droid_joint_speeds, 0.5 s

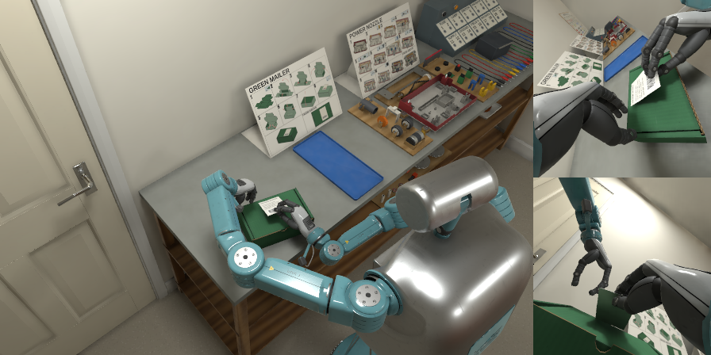R joints 54 -5 -90 81 -61 -82 107, 536 134 130, 91 22 -36, 39 -12 91, 0, tips 16 41 124, 21 51 125, 4 52 126. L joints 94 35 -83 58 114 -69 -57, 622 208 133, 0 0 -100, -29 96 0, 35, tips 15 -22 125, 21 -71 126, 4 -72 125. Torso joints 269. Base. Camera -138 692 1336, 51 -39 -76, -60 -80 0

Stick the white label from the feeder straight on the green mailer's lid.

[-0.08, -0.03, -0.05, -0.11, -0.09, -0.02, 0.10, 1.00, 0.000, 0.000, 0.000, 0.000, 0.000, 0.000, 0.000, 0.000, 0.000, 0.00, 0.00, 0.00, 0.00, 0.00, 0.00, 0.00, 0.64, 0.000, 0.000, 0.000, 0.000, 0.000, 0.000, 0.000, 0.000, 0.000, 0.000, 0.000, 0.000, 0.000]
